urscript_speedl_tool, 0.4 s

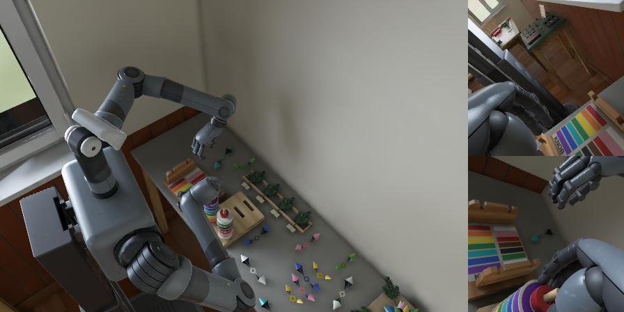R -99 1285 822, 1 100 -2, 15 2 99, 35, tips 16 22 124, 26 73 125, 6 73 125, -14 67 121. L -124 1239 1022, 0 100 0, 78 0 62, 44, tips 16 -17 123, 26 -77 124, 6 -77 125, -15 -77 121. Camera 1479, 0 78 62, 100 1 0

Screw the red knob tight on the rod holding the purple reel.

speedl(in_tool([-0.004, -0.002, -0.001, 0.00, -0.02, -2.07]), a=5) # right
rq_move(151) # right
set_thumb([0.000, 0.003, 0.000]) # right
set_index([-0.001, -0.003, 0.000]) # right
set_middle([0.000, -0.003, 0.000]) # right
set_ring([0.000, 0.006, 0.000]) # right
speedl(in_tool([0.000, 0.000, 0.000, 0.00, 0.00, 0.00]), a=5) # left
rq_move(139) # left
set_thumb([0.000, 0.000, 0.000]) # left
set_index([0.000, 0.000, 0.000]) # left
set_middle([0.000, 0.000, 0.000]) # left
set_ring([0.000, 0.000, 0.000]) # left
